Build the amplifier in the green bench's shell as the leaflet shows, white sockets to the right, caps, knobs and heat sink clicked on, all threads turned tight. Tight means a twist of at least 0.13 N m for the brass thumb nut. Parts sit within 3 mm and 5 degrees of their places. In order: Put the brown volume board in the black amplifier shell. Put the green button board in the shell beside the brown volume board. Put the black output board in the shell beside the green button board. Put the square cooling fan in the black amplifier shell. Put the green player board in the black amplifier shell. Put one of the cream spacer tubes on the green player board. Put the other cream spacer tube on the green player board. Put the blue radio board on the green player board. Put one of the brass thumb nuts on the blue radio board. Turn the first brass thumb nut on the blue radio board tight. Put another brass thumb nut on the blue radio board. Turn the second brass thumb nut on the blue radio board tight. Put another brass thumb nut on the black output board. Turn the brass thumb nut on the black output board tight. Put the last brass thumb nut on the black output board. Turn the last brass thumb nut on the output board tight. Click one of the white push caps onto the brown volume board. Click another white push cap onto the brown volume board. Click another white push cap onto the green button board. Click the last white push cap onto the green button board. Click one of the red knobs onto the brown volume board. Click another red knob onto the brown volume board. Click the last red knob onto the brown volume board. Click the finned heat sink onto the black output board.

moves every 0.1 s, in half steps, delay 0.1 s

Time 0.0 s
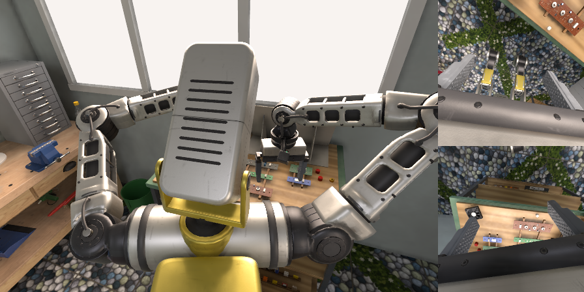C533 R535621380500600500400500501110e593553340 L480617411500600500600500499110e412572388

hold
R500494500 L500494500
R500482500e500482500 L500482500e500482500
R500466500e500464500 L500466500e500464500
R500454500e500456500 L500454500e500454500
R500450500e500456498 L500450500e500454498
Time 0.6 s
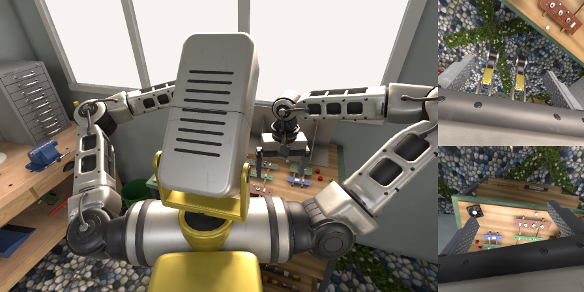C533 R535616380500600500400500501110e593549339 L480611411500600500600500499110e412569388

R500450500e500456498 L500450500e500456500
R500454500e500456500 L500454500e500456500
R500460500e500456500 L500460500e500458500
R500470500e499460504 L500470500e498462502
R500486500e499474504 L500486500e498478502
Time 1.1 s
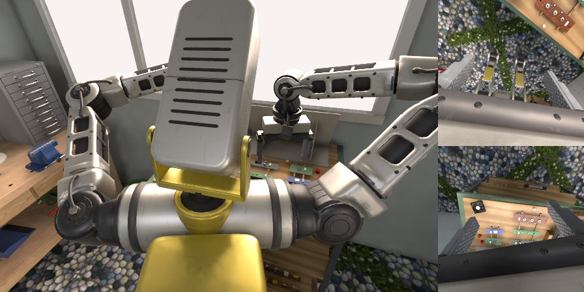C533 R535603380500600500400500501110e593537339 L480599411500600500600500499110e412556388

hold
R500500500
hold
hold
R517506495500514500500 L519500505504506501500
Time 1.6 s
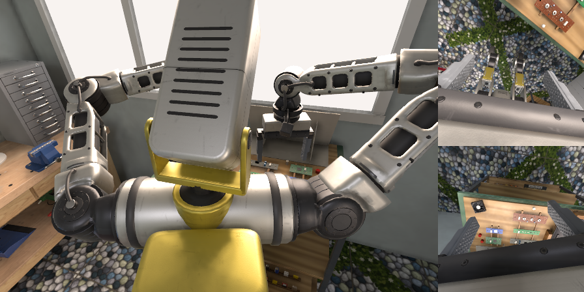C533 R535602380500600500400500501110e593534339 L480598411500600500600500499110e412554388

R536516490500528500500 L545502512508510499500
R560526484500544500500 L570504517510516500500
R573530480500556500500 L586506519513522498500
R579534478500562500500 L595506523514524499500
R579534478500562500500 L595506525517522497500
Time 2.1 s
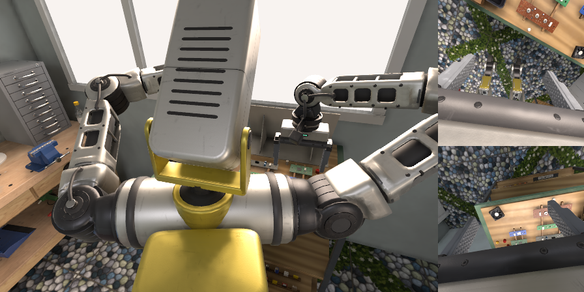C533 R548608376500600500407500537110e602542331 L496599415501600508599500485110e424554391

R564528481500550500500 L578506520515518497500
R549520486500538498500 L556504514511514498500
R541516489498532498500 L545502512509512497500
R539516489498530498500e517556475 L545502512507512497500
R541520489500532498500e501514458 L550504513509512495500
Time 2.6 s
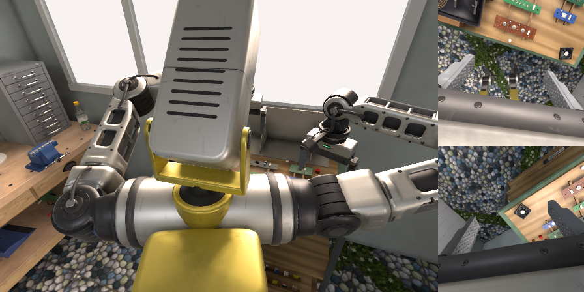C533 R563614372499600500429499571110e613564321 L513600419505598518595501470110e440555391

R543520487500534498500e487468439 L552504513509512495500
R545518486500534500500e477454437 L550504513509514495500
R549520486500536500500e474456441 L554504514509514495500
R560524484500546500500 L570504519511516496500
R566528481500550500500 L578504520511520496500
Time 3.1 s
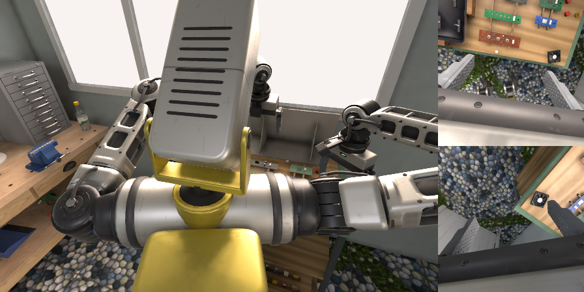C533 R575620369500600500457500590110e610559306 L528601423511596525591500459110e452557389

R556524484500542500500 L566504516511518496500
R538516491500530498500 L545502512509512495500
R517506495500516498500 L521502508
hold
R500500500
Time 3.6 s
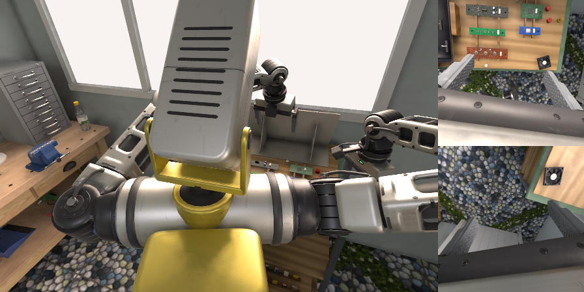C533 R586625365500600500485500599110e605553297 L541602426517594529586501449110e464560385

hold
hold
hold
B500500503
B500500512
B500500524
